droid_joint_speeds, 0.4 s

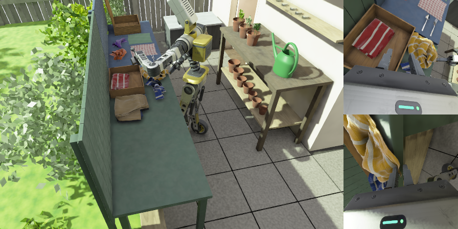R joints 8 57 -68 116 7 -15 115, 296 -99 799, 44 66 -62, -34 -52 -79, 14. L joints 65 87 -71 129 84 -41 7, 424 250 1057, 54 -46 -71, -59 -80 6, 45. Torso joints 482. Base. Camera -727 1748 2112, 36 -65 -66, -89 -46 -3

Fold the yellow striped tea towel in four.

[0.04, 0.00, -0.02, 0.03, 0.03, -0.03, -0.01, 1.00, 0.00, 0.00, 0.00, 0.00, 0.00, 0.00, 0.00, 0.59, 0.000, 0.000, 0.000, 0.000]
